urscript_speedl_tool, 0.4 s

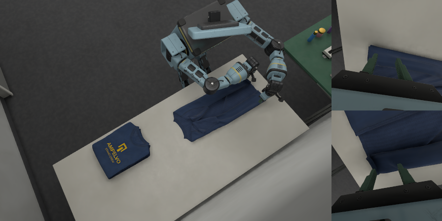R 493 1517 819, 1 100 1, -87 2 -50, 59. L 610 1518 650, -1 100 0, -86 -1 -51, 50. Base. Camera 1623, -5 93 36, 100 5 0

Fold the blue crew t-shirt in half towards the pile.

speedl(in_tool([0.000, 0.000, 0.000, 0.00, 0.00, 0.00]), a=5) # right
rq_move(117) # right
speedl(in_tool([0.000, 0.000, 0.000, 0.00, 0.00, 0.00]), a=5) # left
rq_move(138) # left
set_base([-0.056, 0.129, 0.000])
